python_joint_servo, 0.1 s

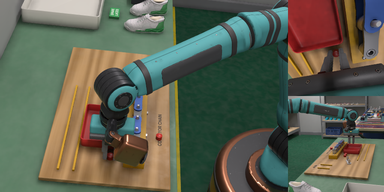R joints -7 16 87 0 77 -60, 810 96 29, 0 0 -100, -92 39 0, 17. Camera 1133 929 972, -33 -70 -63, -93 35 10
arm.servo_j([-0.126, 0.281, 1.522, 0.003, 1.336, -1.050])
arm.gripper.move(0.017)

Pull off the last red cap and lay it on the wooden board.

arm.gripper.move(0.034)
